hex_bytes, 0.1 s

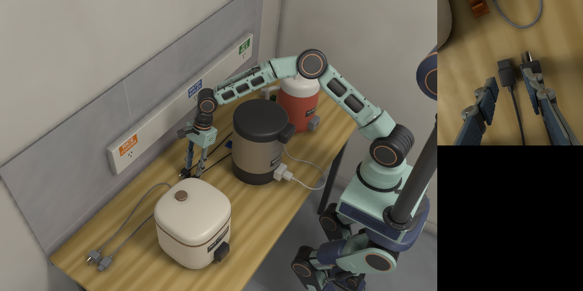R -82 1200 1025, -18 97 -19, -74 -1 67, 40. Base. Camera 1273, 0 73 69, 100 -1 0

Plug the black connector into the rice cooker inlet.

7F67D8818800800800B5A800800800
